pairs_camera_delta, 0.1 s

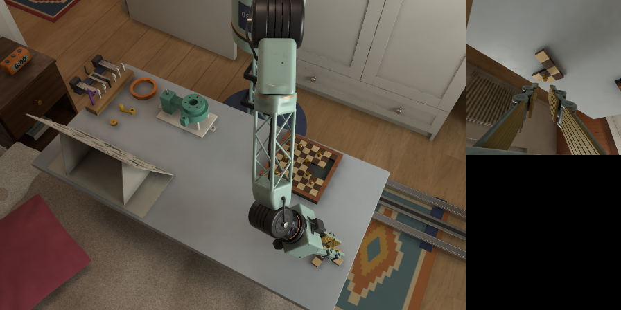R 308 282 1352, 63 37 68, -13 -82 56, 27. Camera 1350, -1 -56 -83

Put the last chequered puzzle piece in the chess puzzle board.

position x=+0 y=+6 z=+8 rotation rx=+0.0 ry=+0.1 rz=+0.0
